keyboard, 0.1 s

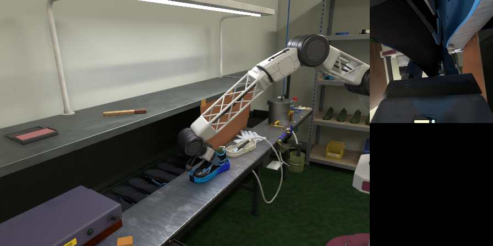R 110 537 1146, 55 70 45, -64 0 77, 43. Camera 602, -1 29 96, 100 4 0

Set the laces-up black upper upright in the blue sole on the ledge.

> z23
